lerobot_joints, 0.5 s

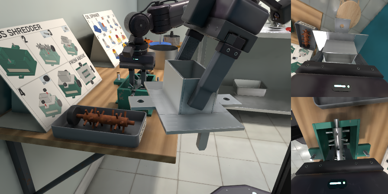R joints 12 -1 -8 68 -8 -80 121, 501 -160 65, -1 0 -100, 96 -27 -1, 25. L joints -13 4 6 119 -36 -82 39, 448 234 234, 39 3 -92, -9 100 0, 86. Torso joints 946. Base. Camera 529 514 351, -7 -90 -43, -100 8 1
{"right_j1.pos": 12.4, "right_j2.pos": -0.6, "right_j3.pos": -8.4, "right_j4.pos": 67.5, "right_j5.pos": -7.5, "right_j6.pos": -80.1, "right_j7.pos": 121.2, "right_grip.pos": 23, "left_j1.pos": -12.8, "left_j2.pos": 4.1, "left_j3.pos": 5.9, "left_j4.pos": 119.2, "left_j5.pos": -36.4, "left_j6.pos": -81.9, "left_j7.pos": 38.6, "left_grip.pos": 78, "t1.pos": 946.2, "forward.pos": 0.0, "left.pos": 0.0, "turn_left.pos": 0.0}

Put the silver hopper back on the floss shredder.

{"right_j1.pos": 13.6, "right_j2.pos": -0.5, "right_j3.pos": -8.7, "right_j4.pos": 63.0, "right_j5.pos": -7.1, "right_j6.pos": -76.7, "right_j7.pos": 120.9, "right_grip.pos": 38, "left_j1.pos": -12.7, "left_j2.pos": 4.1, "left_j3.pos": 5.9, "left_j4.pos": 119.3, "left_j5.pos": -36.4, "left_j6.pos": -82.0, "left_j7.pos": 38.6, "left_grip.pos": 67, "t1.pos": 946.3, "forward.pos": 0.2, "left.pos": 0.0, "turn_left.pos": 0.0}
